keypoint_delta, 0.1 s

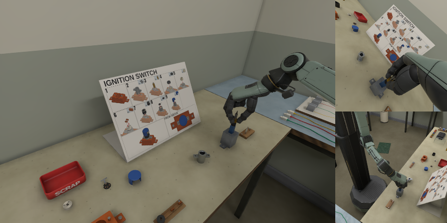R 295 381 597, 0 100 1, -91 0 42, 5, tips 17 44 147, 31 67 150, 6 69 149, -14 52 67. Base. Camera 508, 4 52 85, 100 -7 0

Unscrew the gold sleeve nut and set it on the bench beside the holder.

R500501501495500507501500490t503524490i496486494m500488494r500499500 B500500500
